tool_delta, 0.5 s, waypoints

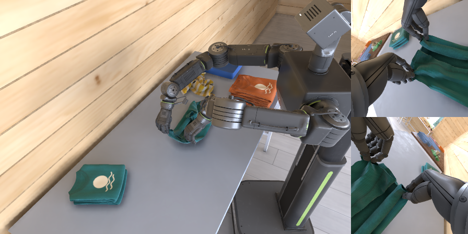R -83 870 834, 0 100 0, -35 0 -94, 0, tips 14 32 105, 19 44 106, 6 41 106, -11 38 102, -24 40 92. L 33 870 782, 0 100 0, 91 0 41, 0, tips 15 -43 104, 17 -54 105, 4 -37 105, -11 -40 102, -23 -42 92. Base. Camera 981, -3 68 73, 100 5 0

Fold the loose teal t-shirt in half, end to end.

R503471474500501500500t503533482i497479490m498491495r500501500l500500500 L519523474500499502500t502472483i499516495m501507495r500499500l500499500 B500500500
